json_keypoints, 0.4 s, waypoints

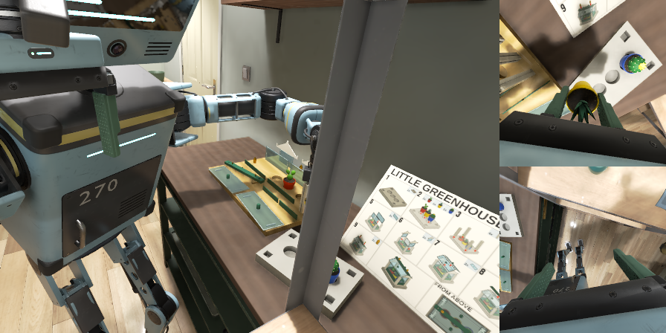R 367 -228 467, 0 0 -100, 0 -100 0, 110. L 513 328 163, 0 0 -100, 23 -97 0, 51. Base. Camera 657 -350 600, -43 79 -44, 86 50 7
{"right": {"points": [366.6, -228.0, 587.1, 366.8, -163.0, 467.1, 366.8, -293.0, 467.1]}, "left": {"points": [512.4, 328.2, 283.2, 520.7, 293.7, 163.2, 504.7, 362.8, 163.2]}, "base": [0.0, 0.0, 0.000]}

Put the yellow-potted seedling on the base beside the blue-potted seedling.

{"right": {"points": [366.6, -228.0, 586.6, 366.7, -163.0, 466.6, 366.7, -293.0, 466.6]}, "left": {"points": [549.4, 241.6, 220.6, 559.5, 208.8, 100.7, 541.1, 274.3, 100.5]}}
